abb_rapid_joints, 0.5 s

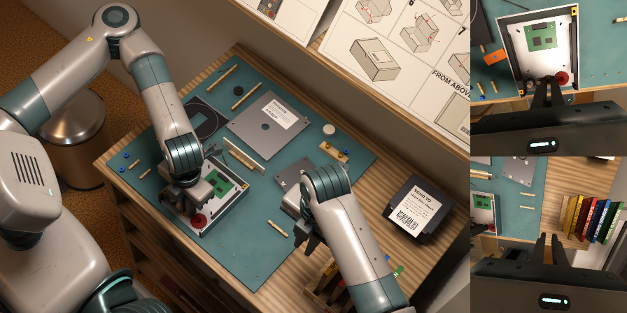R joints 125 64 -107 128 111 -92 62, 440 -330 186, 0 0 -100, 0 -100 0, 16. L joints 93 9 -95 125 -90 85 -64, 385 -43 31, 0 0 -100, 0 -100 0, 10. Torso joints 568. Base. Camera -27 -510 1331, 40 32 -86, 67 -74 3
T_ROB_R: MoveAbsJ [125.1,64.2,-107.1,128.0,110.7,-92.5,61.7], vmax, fine, tool0;
T_ROB_R: g_MoveTo 16.2;
T_ROB_L: MoveAbsJ [92.7,9.0,-94.7,124.9,-90.4,85.0,-64.1], vmax, fine, tool0;
T_ROB_L: g_MoveTo 10.1;
Set_torso [568.4];
Set_base [0.0,0.0,0.0];

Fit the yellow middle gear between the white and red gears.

T_ROB_L: MoveAbsJ [92.8,9.1,-94.7,124.9,-90.2,85.1,-64.2], vmax, fine, tool0;
T_ROB_L: g_MoveTo 25.1;
